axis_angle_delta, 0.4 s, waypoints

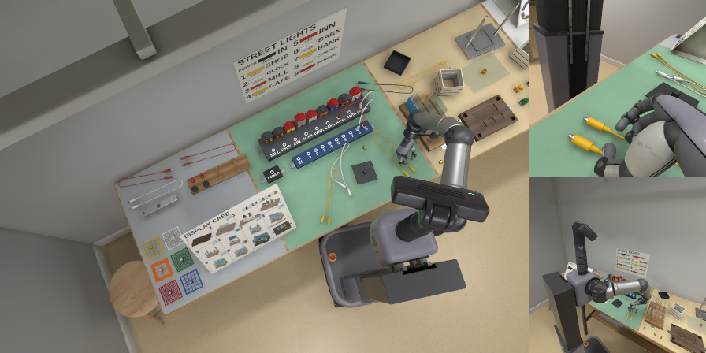R 367 -225 36, -55 -23 -80, -38 92 0, 10, tips 15 23 90, 14 56 92, 5 36 62, -8 34 56. Base. Camera -34 352 1687, 28 3 -96, -21 -97 -9

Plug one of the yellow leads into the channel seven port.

position: -2.9 -1.4 -3.9; rotation: 0.50 -0.59 0.64 1.0; gripper: 1.1; thumb: -0.1 0.0 0.0; index: 0.0 0.0 0.0; middle: 0.0 0.0 0.0; ring: 0.0 0.0 -0.1
base: 0.0 0.0 0.0
